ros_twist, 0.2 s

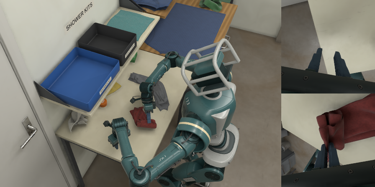R 329 52 849, -26 38 -89, 48 -75 -46, 6. L 398 289 890, 8 -3 -100, -42 -91 0, 30. Base. Camera -55 982 2255, 28 -59 -76, -91 -41 -1

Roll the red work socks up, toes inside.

right_twist: {linear: {x: 0.038, y: -0.040, z: 0.001}, angular: {x: 0.47, y: 0.33, z: 0.30}}
right_gripper: {position: 0.000}
left_twist: {linear: {x: 0.000, y: 0.000, z: 0.000}, angular: {x: 0.00, y: 0.00, z: 0.00}}
left_gripper: {position: 0.030}
cmd_vel: {linear: {x: 0.000, y: 0.000}, angular: {z: 0.00}}
